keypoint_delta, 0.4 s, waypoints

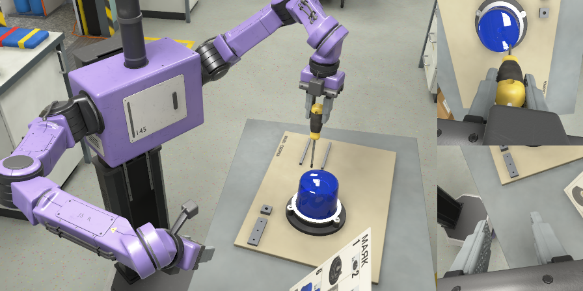R -69 783 660, 36 71 61, 86 0 -50, 50. L 230 681 997, -1 100 -3, -85 0 53, 32. Base. Camera 1864, -2 61 79, 100 3 0

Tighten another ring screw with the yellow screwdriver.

R500500500 L475499483529501468480501530
